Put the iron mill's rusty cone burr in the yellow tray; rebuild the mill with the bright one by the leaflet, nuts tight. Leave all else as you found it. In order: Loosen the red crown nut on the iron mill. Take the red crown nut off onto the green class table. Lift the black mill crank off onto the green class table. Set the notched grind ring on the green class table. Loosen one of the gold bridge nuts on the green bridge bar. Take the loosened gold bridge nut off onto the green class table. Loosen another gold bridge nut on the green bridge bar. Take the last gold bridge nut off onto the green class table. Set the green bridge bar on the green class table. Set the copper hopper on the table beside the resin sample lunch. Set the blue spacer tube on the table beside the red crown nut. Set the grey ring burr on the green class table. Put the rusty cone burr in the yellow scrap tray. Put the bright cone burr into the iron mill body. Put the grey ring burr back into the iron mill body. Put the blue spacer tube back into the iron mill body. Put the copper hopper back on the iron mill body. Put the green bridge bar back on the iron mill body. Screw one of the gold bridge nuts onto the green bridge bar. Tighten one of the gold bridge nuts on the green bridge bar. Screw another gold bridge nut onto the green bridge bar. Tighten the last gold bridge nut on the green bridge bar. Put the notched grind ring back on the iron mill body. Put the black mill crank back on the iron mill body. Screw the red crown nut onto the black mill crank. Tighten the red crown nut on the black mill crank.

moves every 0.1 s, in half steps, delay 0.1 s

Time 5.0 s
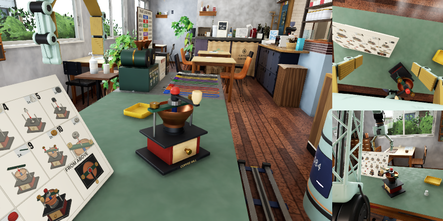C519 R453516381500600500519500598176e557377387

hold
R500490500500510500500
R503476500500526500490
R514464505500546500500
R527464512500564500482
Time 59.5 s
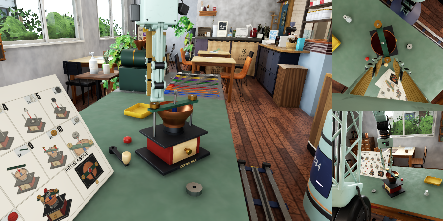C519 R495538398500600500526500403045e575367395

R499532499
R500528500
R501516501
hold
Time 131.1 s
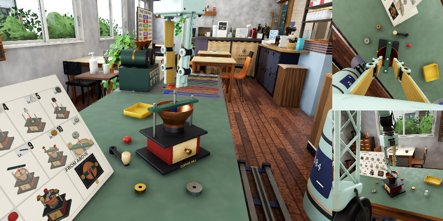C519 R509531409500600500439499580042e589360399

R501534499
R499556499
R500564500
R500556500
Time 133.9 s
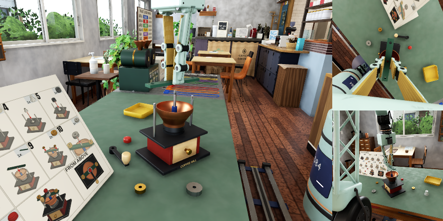C519 R507529403500600501440499580023e589360396

R477556414
R477558414
R477556411
R475556413
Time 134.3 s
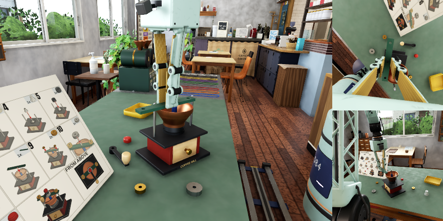C519 R502541385501600502440499580023e577366388

R477556414
R477558411
R478556413
R477556414
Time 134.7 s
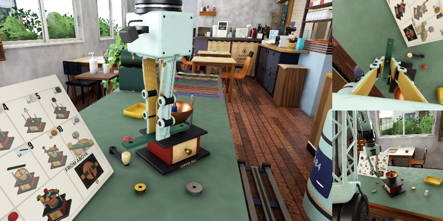C519 R497554366501600502440499580023e564373377

R477560417
R478566421
R482578435
R488586452
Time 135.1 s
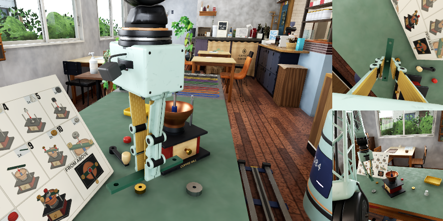C519 R492567348501600502440499580023e553383364

R492582473
R497566489
R500546497
R500528500
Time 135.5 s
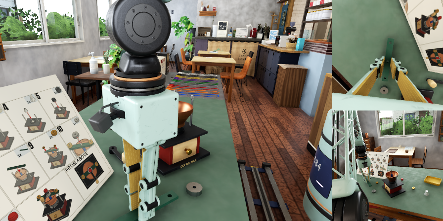C519 R490584341501600501439500580023e541395357

R501512501
hold
hold
hold
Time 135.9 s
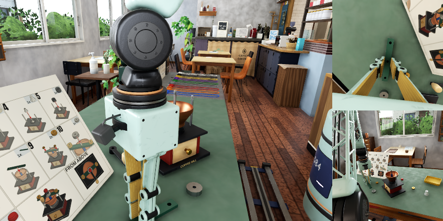C519 R491588341500600500439500580024e539397356

R500502500500500500518
hold
hold
hold
hold
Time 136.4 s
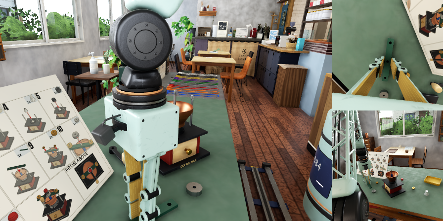C519 R490588341500600500439500580033e539397356

hold
R500492500
R500476500
R499452501
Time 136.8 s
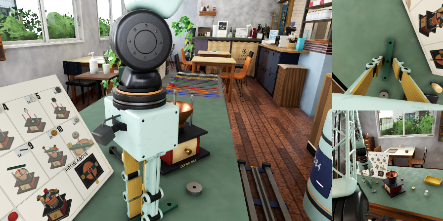C519 R490588341500600500439500580042e539397356

R500428503
R503412511500500500505
R506404520
R508404532500500497513
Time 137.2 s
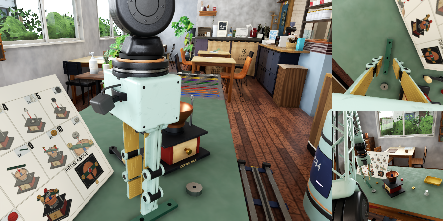C519 R491574342499600500440499580042e548387360

R512408545
R514416558500500497511
R519424567
R522434579501500499515
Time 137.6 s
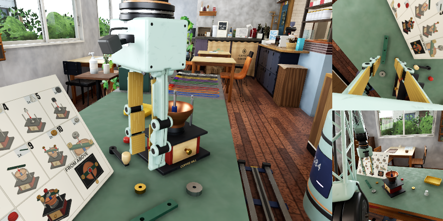C519 R493554351499600499439500580064e563375370

R525444587
R523452591503500497517
R525458593
R526458594503502497518
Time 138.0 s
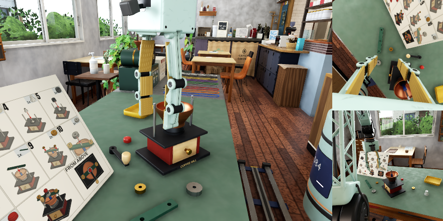C519 R498541369499600498439500579088e575367381

R526458594
R525460596504500498518
R525460596
R525462590506500497514
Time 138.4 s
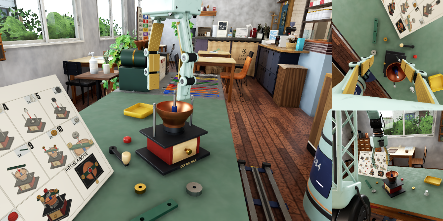C519 R503532389499600498440501580115e586361391

R522470582
R517494563506500497505
R509522542
R503538523
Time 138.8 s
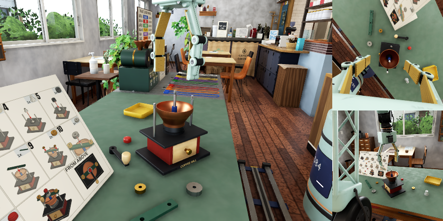C519 R508526406499600498439501580132e593359398

R502540510
R501528501
hold
hold
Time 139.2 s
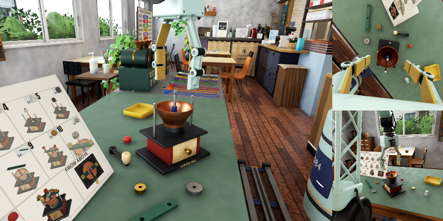C519 R509533409500600500439500580133e587361399

hold
hold
R501512501
R501526501
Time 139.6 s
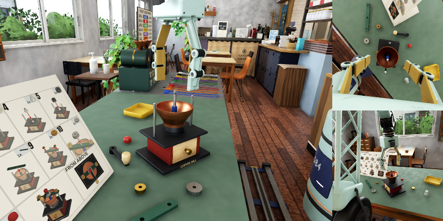C519 R509533409500600500439500580132e587361399

R500544500
R500556500
R500560500
R500556500
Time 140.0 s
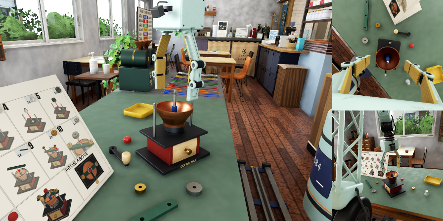C519 R509542409500600500439500580132e580364400

R500540500
R500528500
hold
R500504500
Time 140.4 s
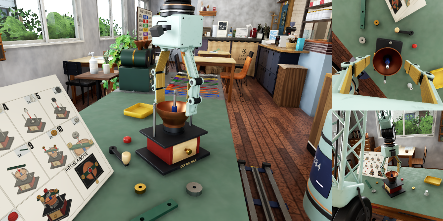C519 R509551409500600500439500580132e573368401

R500500500
R500500500500500500460
R500500500500500500460
R500500500500500500460
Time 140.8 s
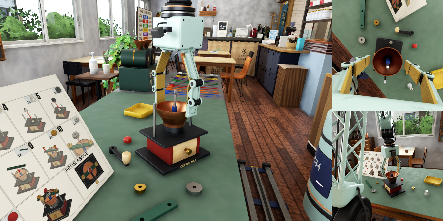C519 R509552409500600500439500580128e572368401

R500500500500500500460
R500500500500500500460
R500500500500500500490
R500500500500500500490
R500500500500500500490
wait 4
R500486500
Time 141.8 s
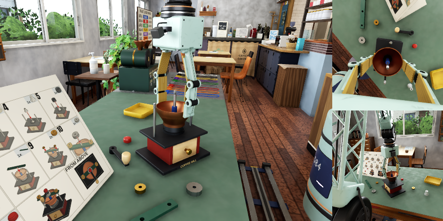C519 R509552409500600500439500580111e572368401

R500468500
R500444500
R500426500
R500416500
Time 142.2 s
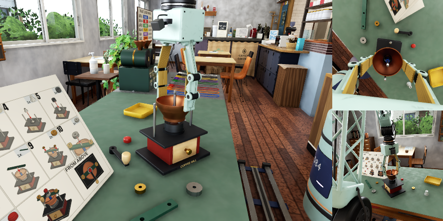C519 R509545409500600501439499580111e578365400

R500414500
R500416500
R499420501
R490440510
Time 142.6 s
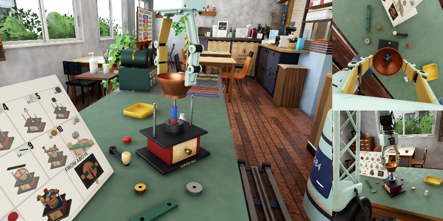C519 R509527409499600501439499580111e592359399

R478466520
R464502535
R453530546
R442548555
